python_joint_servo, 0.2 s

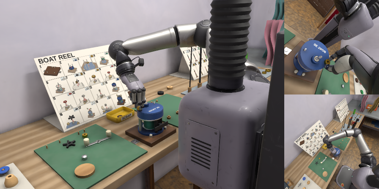R joints 124 35 59 93 -31 -97 -118, 398 -90 110, 1 -1 -100, -97 25 -1, 4, tips 11 27 104, 14 51 105, 5 37 60, -8 34 53. Torso joints 598. Base. Camera -158 409 429, 69 -64 -35, -69 -72 -5
arm.servo_j([2.163, 0.608, 1.023, 1.625, -0.537, -1.696, -2.063])
arm.gripper.move(0.004)
arm.move_thumb(0.011, 0.027, 0.104)
arm.move_index(0.014, 0.051, 0.105)
arm.move_middle(0.005, 0.037, 0.060)
arm.move_ring(-0.008, 0.034, 0.053)
torso.move(0.598)
base.move(0.000, 0.000, 0.000)

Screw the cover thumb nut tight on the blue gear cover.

arm.servo_j([2.266, 0.775, 0.926, 1.758, -0.464, -1.393, -1.654])
arm.gripper.move(0.000)
arm.move_thumb(0.014, 0.038, 0.100)
arm.move_index(0.015, 0.042, 0.102)
arm.move_middle(0.005, 0.037, 0.057)
arm.move_ring(-0.008, 0.034, 0.051)
